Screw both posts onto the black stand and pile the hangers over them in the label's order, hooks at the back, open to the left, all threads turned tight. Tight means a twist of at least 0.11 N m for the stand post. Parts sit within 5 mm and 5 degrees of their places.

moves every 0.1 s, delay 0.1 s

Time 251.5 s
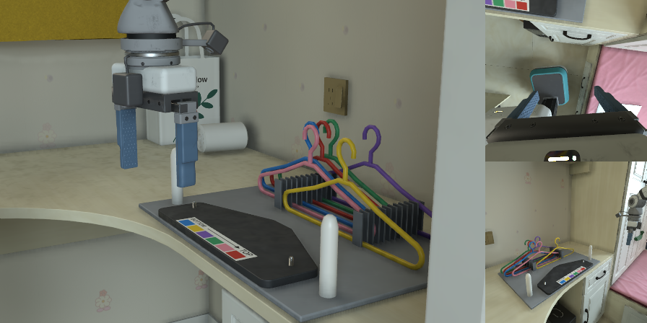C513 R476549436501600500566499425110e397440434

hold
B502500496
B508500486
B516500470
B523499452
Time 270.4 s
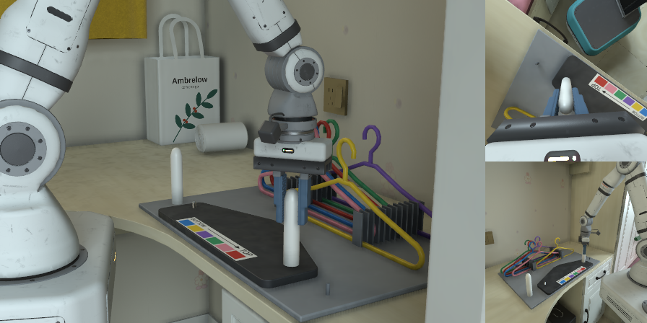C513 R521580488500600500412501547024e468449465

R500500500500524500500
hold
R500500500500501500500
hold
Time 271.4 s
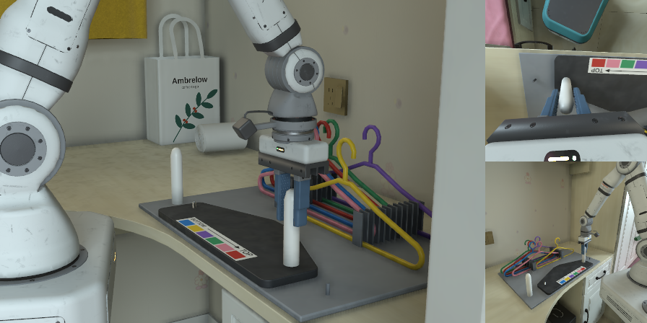C513 R521580488500600500441500580031e468449465

hold
R500499500500487500500
R500499500501463500500
R500500500501445501500
R500500500500439501500
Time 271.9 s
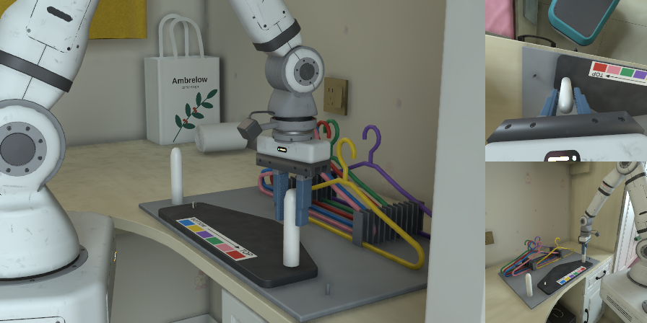C513 R521580488500600500423500564031e468449465

R500500500500438500500
R499500500501439500500
R499500500501439500500
R500500500500438500500
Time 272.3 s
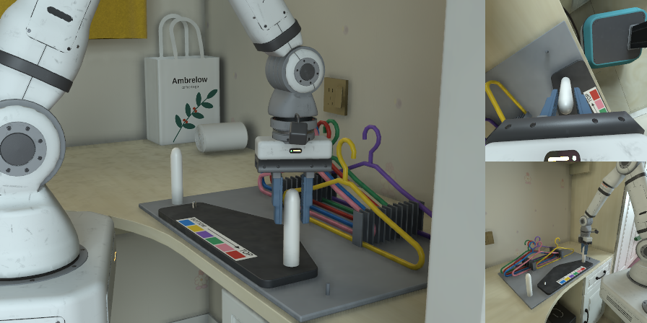C513 R521580488500600500402500481031e468449465

R500499500500438500500
R500499500501439500500
R500500500501439500500
R500500500500438500500
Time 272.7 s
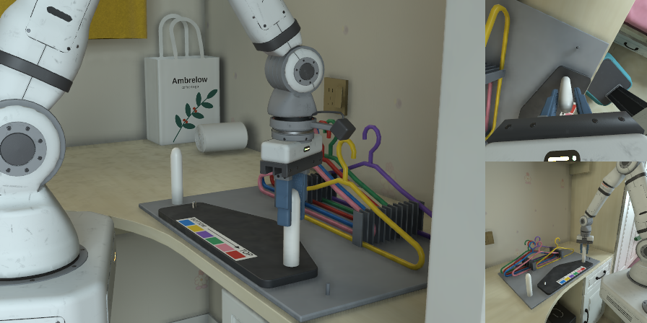C513 R521580488500600500453500412031e468449465

R500500500500438500500
R500500500500439500500
R500500499500439500500
R500500500500438500500
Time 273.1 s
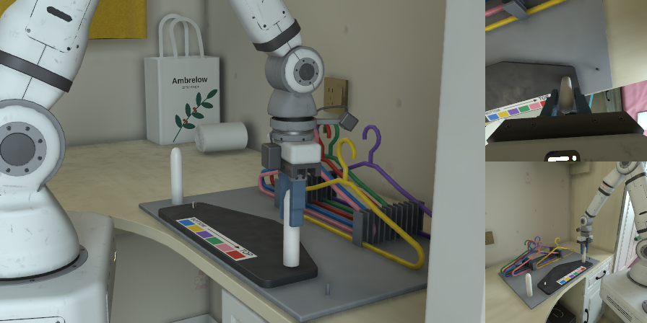C513 R521580488500600500540500408031e468449465

R500500500500438500500
R500500500500439500500
R500500500500439501500
R500500500500438501500
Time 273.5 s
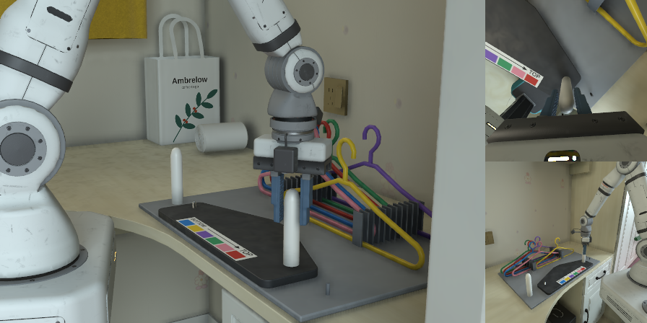C513 R521580488500600500596500474031e468449465

R500500500501438500500
R500499500501439500500
R500499500501439500500
R500500500500438500500
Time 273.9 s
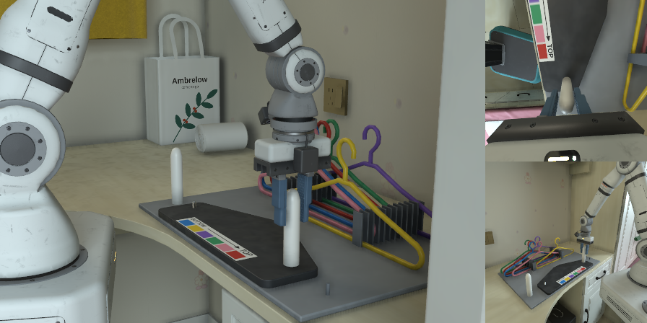C513 R521580488500600500581500559031e468449465

R500500499500438500500
R500500500501439500500
R500500500501452500485
R500500500500475500500
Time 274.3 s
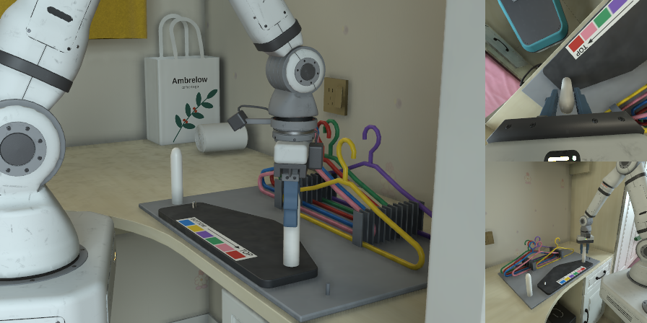C513 R521580488500600500505500600031e468449465

hold
hold
R500500499500514500500
R500500499500538500500
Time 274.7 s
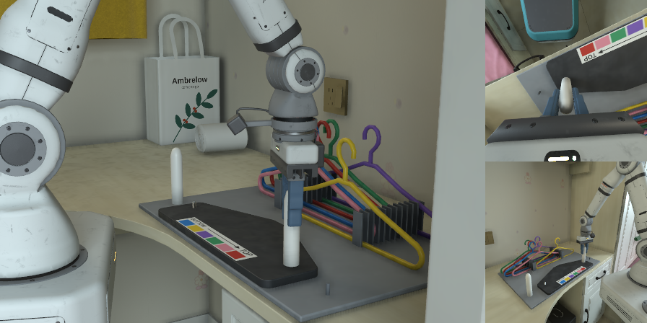C513 R521580488500600500483500598024e468449465

R500501499499555500500
R500501499499561500500
R500500499499562500500
R499500499499562500500
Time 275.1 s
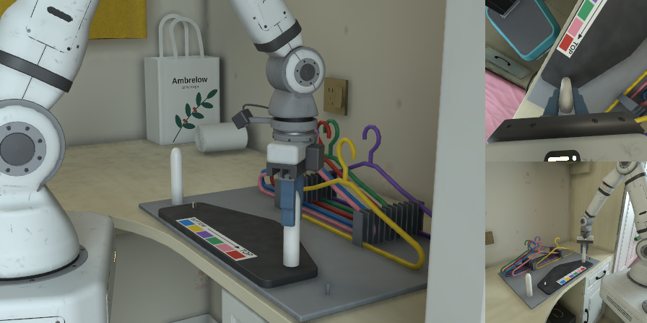C513 R521580488500600500548500588024e468449465

R499500499499562500500
R499500499499562500500
R499500499499562501500
R499500499499562501500
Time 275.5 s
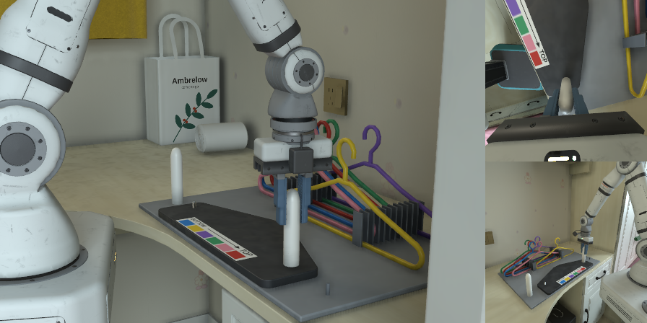C513 R521580488501600501599499517024e468449465

R499500499499562501500
R499500499499562501500
R499500499499562501500
R499500499499562501500
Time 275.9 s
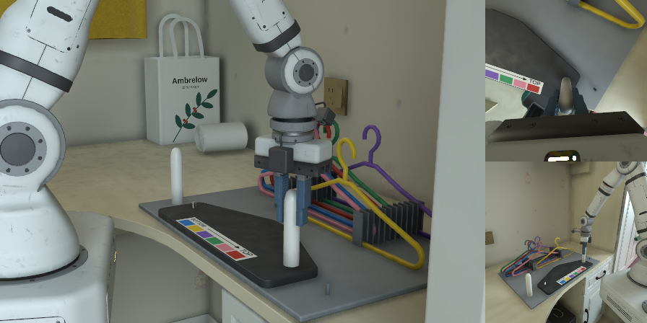C513 R521580488501600501575500434024e468449465

R499500499499562501500
R499500499499561501500
R499500499500561501500
R499500499500562501500
